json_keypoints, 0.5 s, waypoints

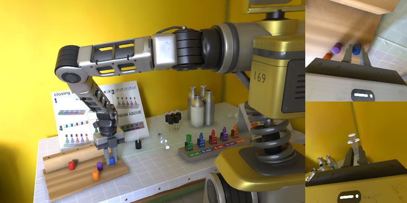R 539 -291 1045, 100 0 -2, 0 -100 0, 15. L 302 464 780, 0 0 -100, 41 -91 0, 21. Base. Camera -532 367 1293, 94 -9 -31, -11 -99 -4
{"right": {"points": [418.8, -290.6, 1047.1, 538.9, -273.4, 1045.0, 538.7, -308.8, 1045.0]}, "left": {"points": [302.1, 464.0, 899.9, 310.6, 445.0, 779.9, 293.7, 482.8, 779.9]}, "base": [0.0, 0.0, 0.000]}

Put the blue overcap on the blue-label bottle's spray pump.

{"right": {"points": [418.8, -290.6, 1047.2, 538.8, -281.1, 1045.0, 538.8, -301.1, 1045.0]}, "left": {"points": [302.2, 463.5, 934.0, 309.1, 448.3, 814.0, 295.6, 478.6, 813.9]}, "base": [-0.2, 0.0, 0.000]}
